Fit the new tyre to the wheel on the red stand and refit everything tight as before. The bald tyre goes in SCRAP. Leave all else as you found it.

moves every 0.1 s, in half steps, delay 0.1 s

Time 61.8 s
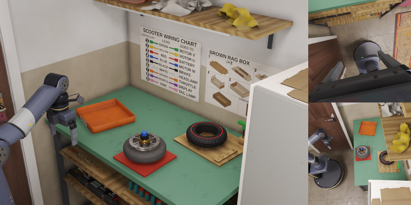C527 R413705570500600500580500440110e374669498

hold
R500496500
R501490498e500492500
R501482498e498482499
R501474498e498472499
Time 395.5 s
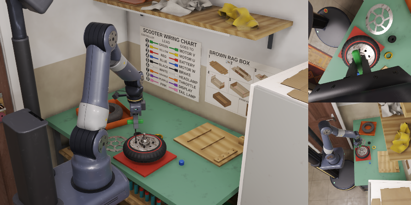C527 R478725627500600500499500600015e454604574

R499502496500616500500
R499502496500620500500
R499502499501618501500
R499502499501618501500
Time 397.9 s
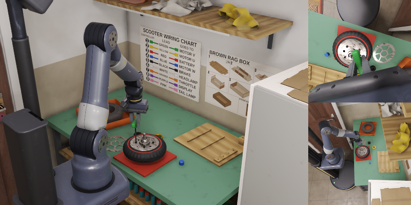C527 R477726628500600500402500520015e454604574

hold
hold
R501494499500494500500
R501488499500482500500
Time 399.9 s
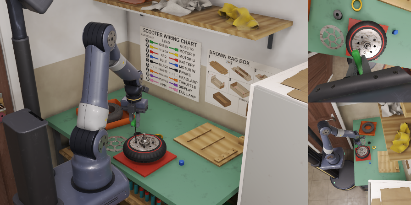C527 R477724627500600500598500482015e453604573

R503498500500382500500
R503500500500384500500
R503500500500384500500
R503498500501384499500
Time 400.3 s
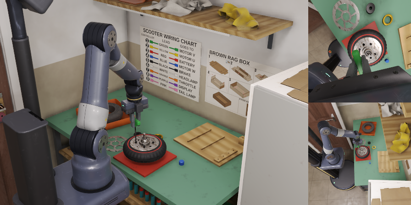C527 R478724627500600500569500573015e454604573

R501498499501382499500
R501500499499382499500
R501500501499384499500
R500502503500390500500
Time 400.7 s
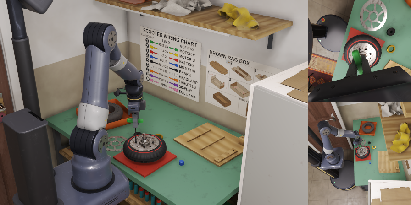C527 R478724627500600500499500600015e454604573

R500508500500432500500
R500510497500476500500
R500506497500502500500
R500502497500520500500
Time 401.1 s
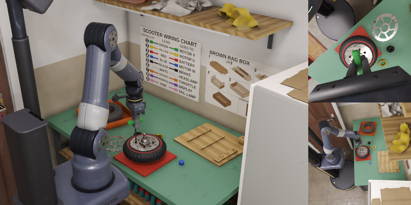C527 R478726628500600500459500591015e454604574

R500500497500560500500
R501500496500596500500
R500502494501614501500
R499500496501614501500
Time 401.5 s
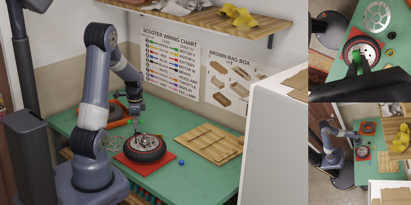C527 R478726627500600500510500599015e454604574

R499500496500614500500
R499502499499614501500
R499500499501616501500
R499500499501616501500
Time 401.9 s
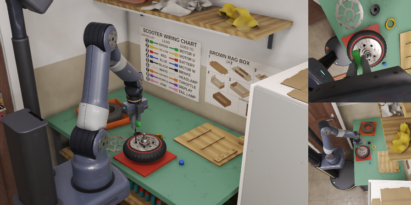C527 R478726627500600500582500557015e454604574

R499500499501616501500
R499500499501614501500
R497500500501616501500
R497500500500614500500
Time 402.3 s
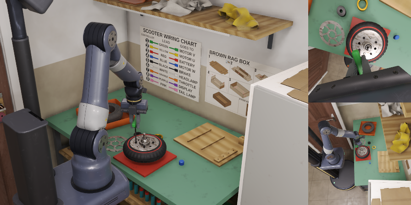C527 R477726627500600500597500474015e454604574

R499500501501616501500
R500500500501614501500
R500500500501616501500
R501500501501616501500
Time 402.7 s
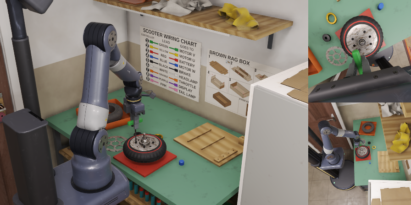C527 R477726627500600500544500410015e454604574

R501500501501618501500
R501500501500616500500
R501500501501616499500
R501500501501612499500
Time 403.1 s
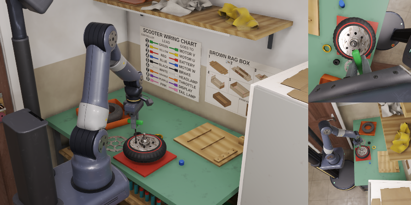C527 R477726628500600500459500409015e454604575

R503500500501602499500
R503500500500584500500
R501500499501574501500
R501500499501562499500
